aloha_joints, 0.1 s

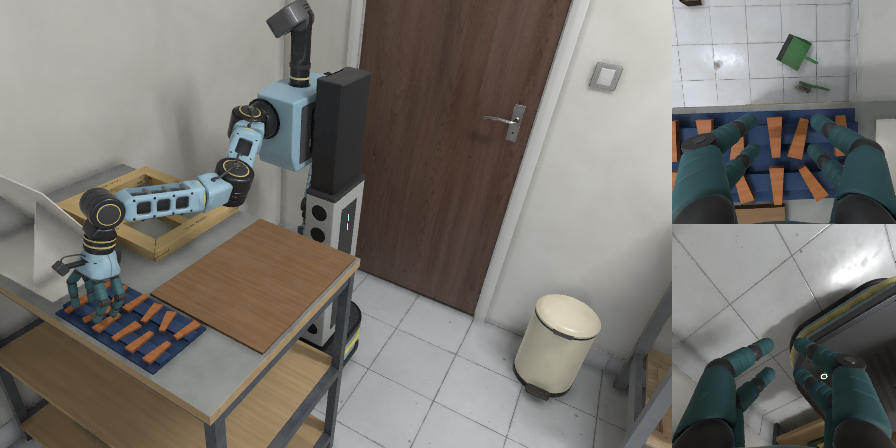R joints 22 32 -118 56 -161 19 130, 149 -280 373, 0 0 -100, -83 56 0, 20, tips 19 -18 131, 19 18 131, -19 18 131, -19 -18 131. L joints 106 127 -85 58 -111 84 -74, 9 824 914, 3 26 -96, 100 -5 1, 54, tips 18 35 131, 19 -35 131, -19 -35 131, -19 35 131. Torso joints 634. Base. Camera -754 1266 1634, 38 -76 -53, -87 -49 8
[1.843, 2.224, -1.486, 1.017, -1.934, 1.472, -1.291, 0.48, 0.018, 0.035, 0.131, 0.019, -0.035, 0.131, -0.019, -0.035, 0.131, -0.019, 0.035, 0.131, 0.383, 0.551, -2.057, 0.978, -2.817, 0.339, 2.270, 0.18, 0.019, -0.018, 0.131, 0.019, 0.018, 0.131, -0.019, 0.018, 0.131, -0.019, -0.018, 0.131, 0.634, 0.000, 0.000, 0.000]

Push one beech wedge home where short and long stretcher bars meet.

[1.851, 2.124, -1.514, 0.800, -1.951, 1.377, -1.352, 0.48, 0.018, 0.036, 0.131, 0.019, -0.035, 0.131, -0.019, -0.035, 0.131, -0.019, 0.036, 0.131, 0.383, 0.553, -2.056, 0.979, -2.819, 0.338, 2.270, 0.18, 0.019, -0.018, 0.131, 0.019, 0.018, 0.132, -0.019, 0.018, 0.132, -0.019, -0.018, 0.132, 0.633, 0.000, 0.000, -0.001]
